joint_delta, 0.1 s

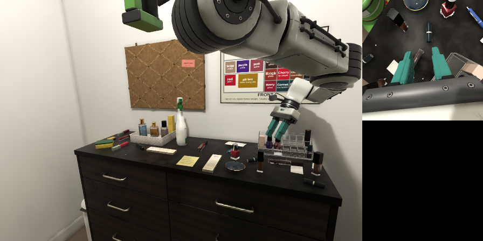R joints 45 78 -102 45 -67 96 -135, 849 -112 117, -37 39 -84, 72 70 1, 37. Torso joints 564. Base. Camera 16 -87 361, 88 43 -22, 43 -90 -5

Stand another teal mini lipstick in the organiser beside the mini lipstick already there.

R489448518454556527541500 B500500500
